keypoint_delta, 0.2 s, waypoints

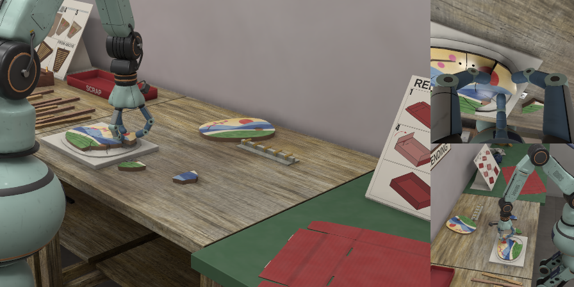R -231 623 1712, 0 100 -2, 52 -2 -85, 40, tips 0 -30 133, 25 11 133, -25 12 133. Base. Camera 660, 0 35 94, 100 -1 0

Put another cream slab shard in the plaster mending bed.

R500504500507500487492500512t500506498i491494496m509496495 B500500500
